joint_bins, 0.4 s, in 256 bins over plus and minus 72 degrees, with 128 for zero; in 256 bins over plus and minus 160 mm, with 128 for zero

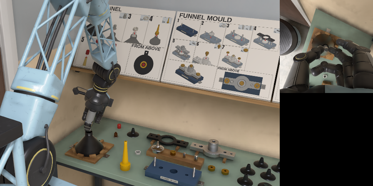R joints -7 34 9 112 26 32 -31, 656 235 956, 2 33 -94, 93 35 14, 12, tips 0 -19 176, 30 39 178, 0 16 179, -30 -25 119. Torso joints 540. Camera -384 -530 1607, 83 42 -37, 46 -88 3

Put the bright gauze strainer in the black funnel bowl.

128 129 128 128 128 128 128 0 128 128 128 128 128 128 128 128 128 128 128 128 128
